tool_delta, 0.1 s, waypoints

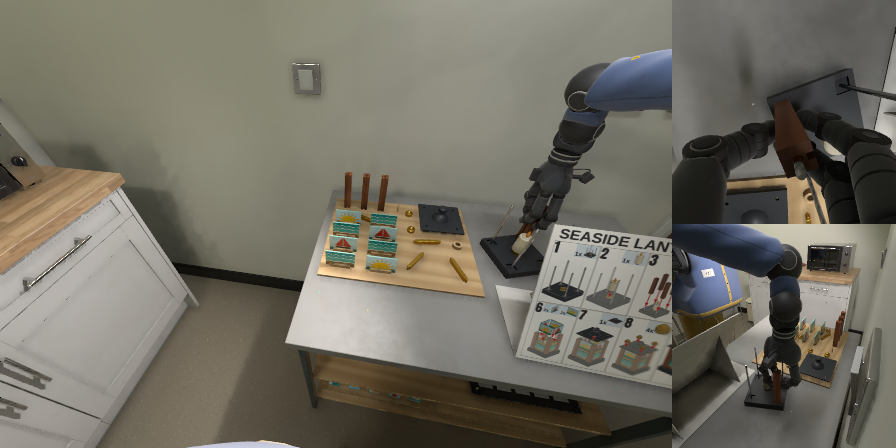R 561 508 572, 1 100 -8, -26 -7 -96, 2, tips 0 -14 176, 15 21 178, -15 0 174. Base. Camera 612, 0 68 74, 100 1 0

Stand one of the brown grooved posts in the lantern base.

R500500500501499501498t500499500i500501500m500501500 B500500500
